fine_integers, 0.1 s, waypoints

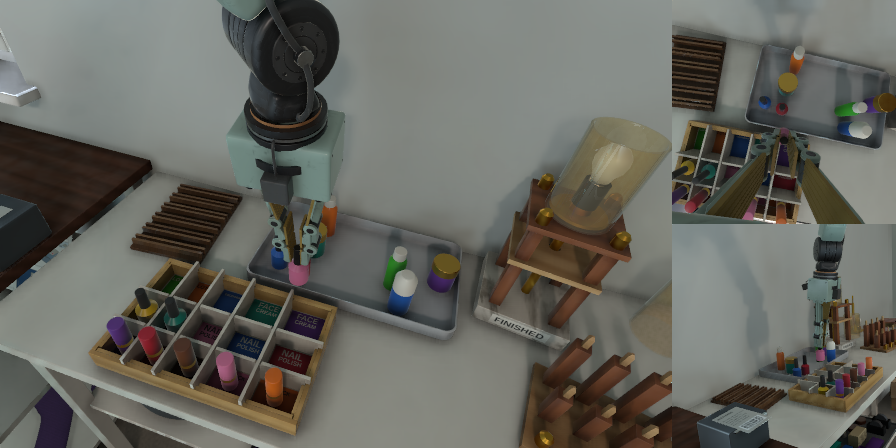R 799 65 147, 14 9 -99, 64 -77 2, 15. Base. Camera 556 -288 589, 50 55 -67, 79 -61 9
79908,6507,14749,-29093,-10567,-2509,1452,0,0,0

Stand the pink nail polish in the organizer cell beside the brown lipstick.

74716,6800,15049,-29364,-9634,-2077,789,9,-8,3
